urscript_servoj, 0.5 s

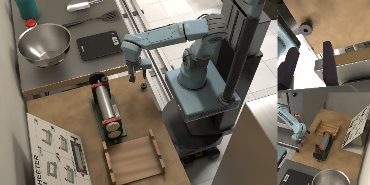R joints -85 27 -94 112 5 85 54, 422 99 111, 0 1 -100, 99 -13 0, 41. Torso joints 349. Camera 659 1011 1197, -17 -59 -79, -95 30 -2
servoj([-1.4897, 0.4783, -1.6333, 1.9606, 0.0813, 1.4873, 0.9436])
rq_move(110)
set_torso([0.349])

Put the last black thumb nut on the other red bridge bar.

servoj([-1.5376, 0.3983, -1.5400, 2.1465, 0.1366, 1.2202, 0.7292])
